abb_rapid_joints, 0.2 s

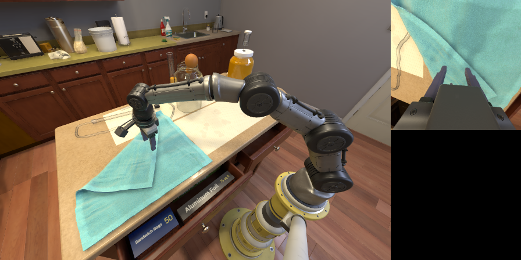R joints -41 32 25 47 -8 65 126, 476 371 68, 23 3 -97, -97 -12 -23, 46. Camera 66 450 497, 58 -44 -69, -61 -80 0
MoveAbsJ [-40.8,32.0,24.7,46.9,-8.0,65.4,126.2], vmax, fine, tool0;
g_MoveTo 46.2;

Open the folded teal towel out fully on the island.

MoveAbsJ [-45.2,30.8,25.1,48.6,-6.5,67.4,128.2], vmax, fine, tool0;
